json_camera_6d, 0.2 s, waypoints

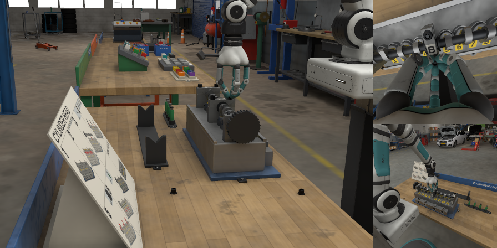R 142 -99 1405, -1 97 26, 85 -13 52, 13, tips 0 -14 147, 14 -4 147, 8 12 147, -8 12 147, -13 -4 146. Base. Camera 466, 1 -96 -26
{"arm": {"position": [0.142, -0.099, 1.405], "rotation": [-0.534, -0.227, 0.814, 0.845, -0.129, 0.518], "gripper": 0.013, "thumb": [0.000, -0.014, 0.147], "index": [0.014, -0.004, 0.147], "middle": [0.008, 0.012, 0.147], "ring": [-0.008, 0.012, 0.147], "little": [-0.013, -0.004, 0.146]}, "base": [0.000, 0.000, 0.000]}

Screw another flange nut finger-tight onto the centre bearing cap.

{"arm": {"position": [0.142, -0.101, 1.405], "rotation": [-0.841, -0.150, 0.519, 0.540, -0.215, 0.814], "gripper": 0.021, "thumb": [0.000, -0.019, 0.147], "index": [0.019, -0.006, 0.147], "middle": [0.011, 0.016, 0.147], "ring": [-0.011, 0.015, 0.147], "little": [-0.018, -0.006, 0.146]}, "base": [0.000, 0.000, 0.000]}
